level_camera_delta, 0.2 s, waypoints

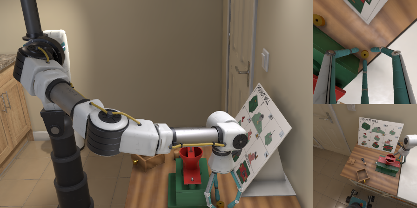R 169 764 902, 0 100 0, 15 0 -99, 45, tips 0 -30 199, 25 14 200, -25 14 199. Camera 779, -2 40 92, 100 6 0

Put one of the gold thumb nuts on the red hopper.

R500500500500500500492t500504500i496498500m504498500
